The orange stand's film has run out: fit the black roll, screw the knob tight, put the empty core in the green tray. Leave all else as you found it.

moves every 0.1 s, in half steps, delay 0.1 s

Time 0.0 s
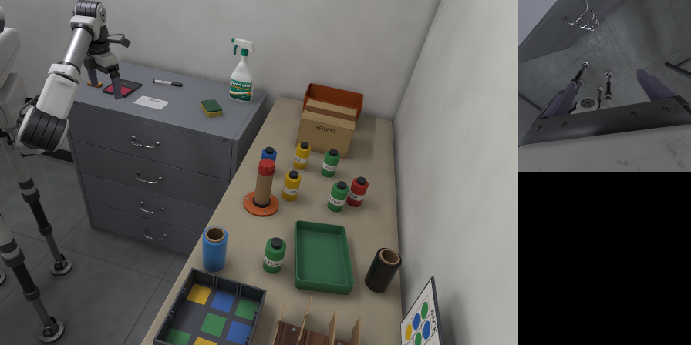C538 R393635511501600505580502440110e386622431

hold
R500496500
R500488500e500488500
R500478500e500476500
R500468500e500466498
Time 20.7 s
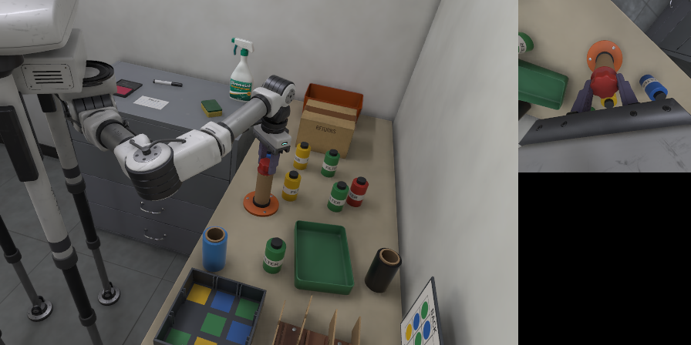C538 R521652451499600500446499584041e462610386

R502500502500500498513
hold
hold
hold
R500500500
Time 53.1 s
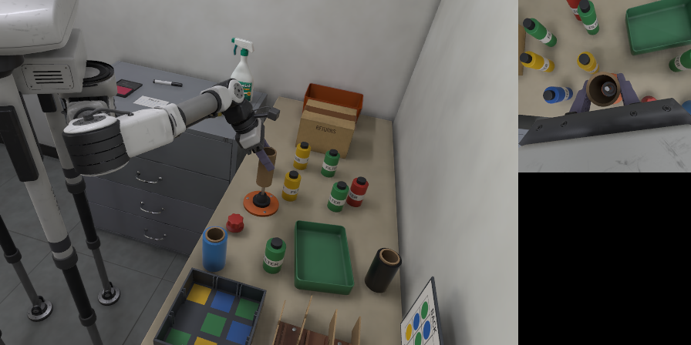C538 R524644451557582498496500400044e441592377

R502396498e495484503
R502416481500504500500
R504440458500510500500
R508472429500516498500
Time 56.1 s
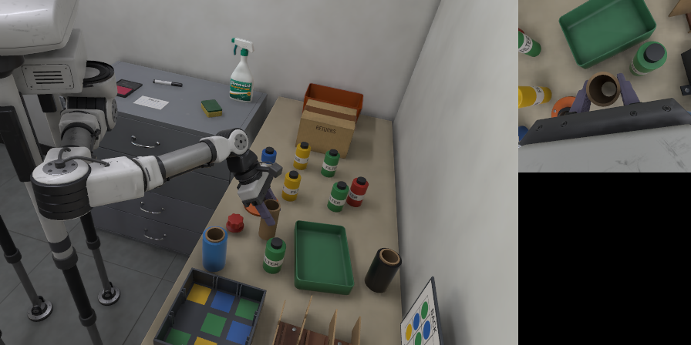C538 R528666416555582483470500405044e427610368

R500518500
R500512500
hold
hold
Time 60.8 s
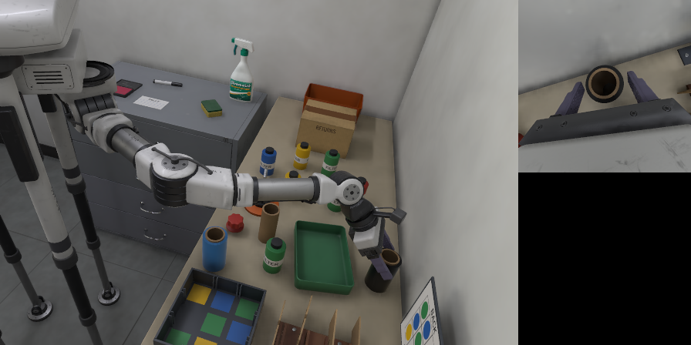C538 R596667385561576477465500406078e470620393

R504514497500500500494
R502504500500500500494
hold
R500498500500500500494
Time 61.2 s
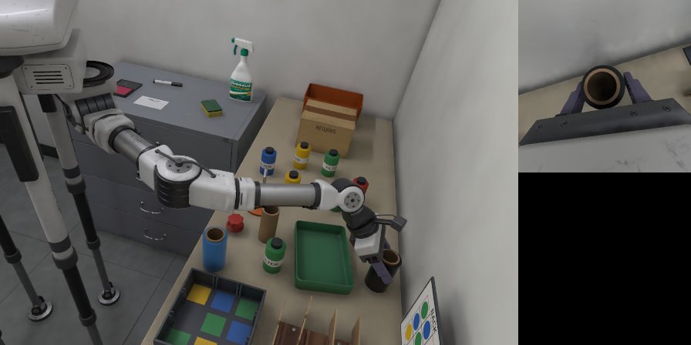C538 R597671384561576477465500406066e471622394

hold
R500500500500500500494
hold
R500500500500500500494
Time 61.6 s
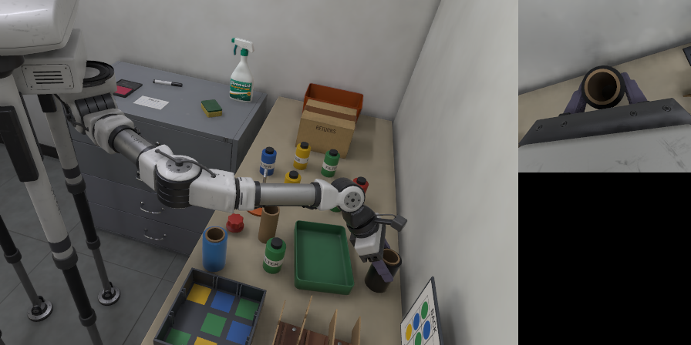C538 R597671384561576477465500406058e471622394

hold
R500500500500500500494
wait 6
R500486500
R500470500
R500440500
R498416500
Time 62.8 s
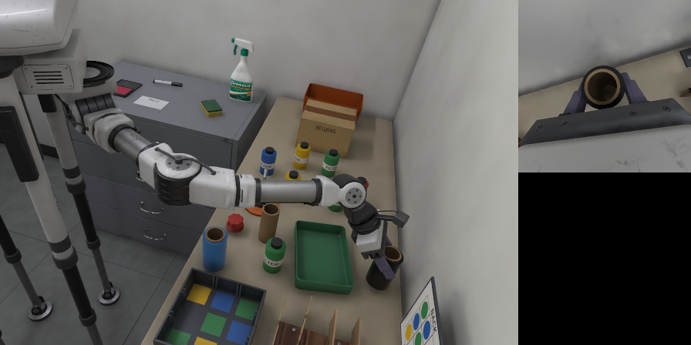C538 R597666384561576477465500406058e471621394

R498398502
R495394505
R485394515500498500500
R471400528500496500500
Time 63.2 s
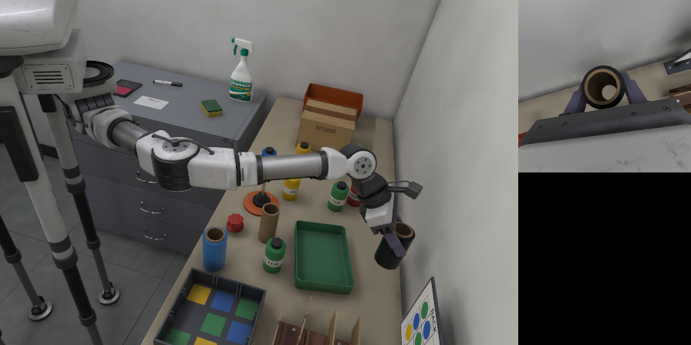C538 R597645385561576477465500406058e471611394

R452418543500494500500
R438438556500492500500
R428462566500490500500
R421482573500488500500
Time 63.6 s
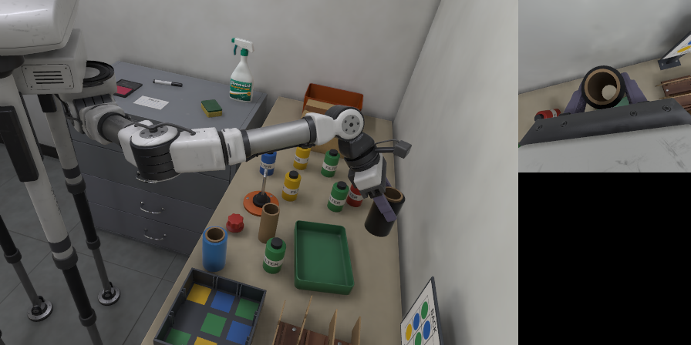C538 R586629395563575480470500405058e464601389

R417496574500488502500
R417500574500488502500
R418502576500488502500
R418504576500490502500
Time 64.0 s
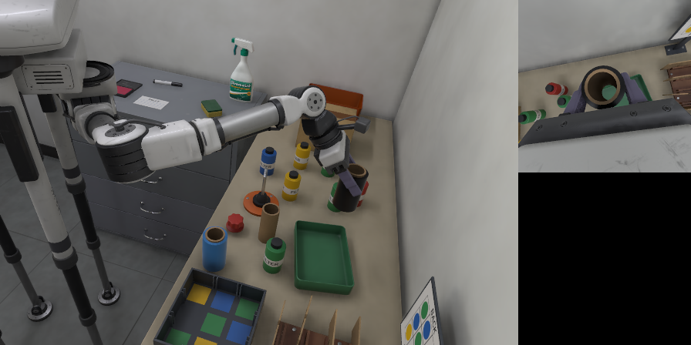C538 R569627411564575485478499402058e452597381

R418504576502490502500e462486483
R418504576502488502500e462484485
R418502576500488500500
R418500576500488500500
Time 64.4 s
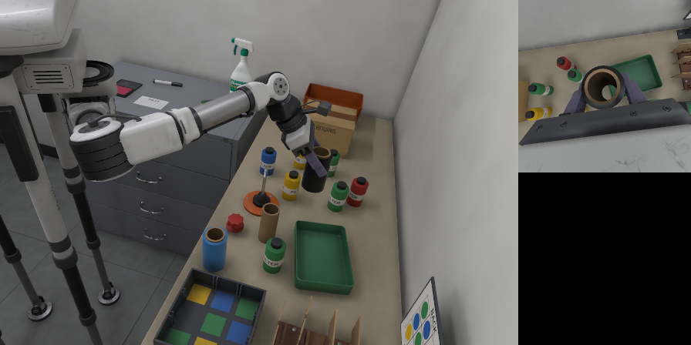C538 R551627427565575491486500401058e443594378

R418502576502488502500
R420504576502490502500
R425508571500492500500
R433514563500492500500
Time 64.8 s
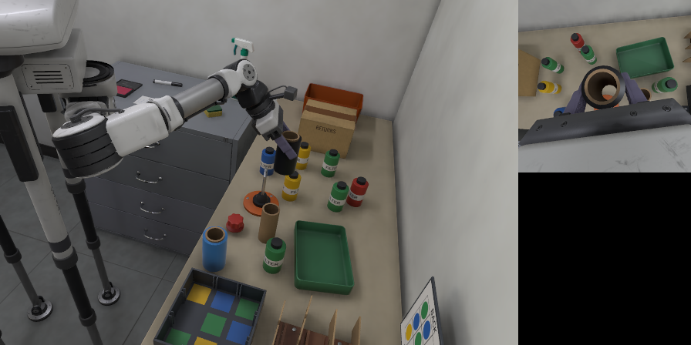C538 R534627442566575496494500400058e438592376

R452518545
R471518526
R488510513
hold
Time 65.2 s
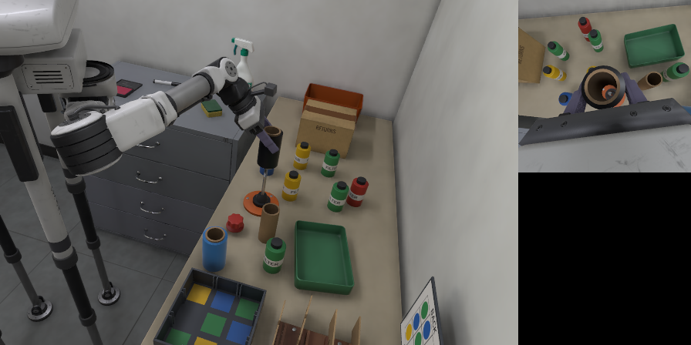C538 R525630451566575497496500400058e437591376

R500500500
hold
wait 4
R500512500
R500530500
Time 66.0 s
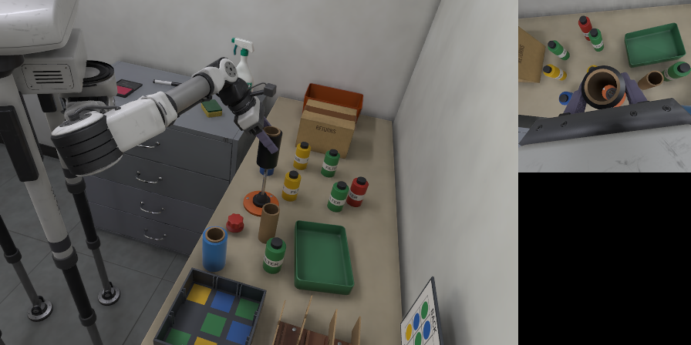C538 R525631451566575497496500400058e437591376

R500554502
R500574500
R500586500
R500586498
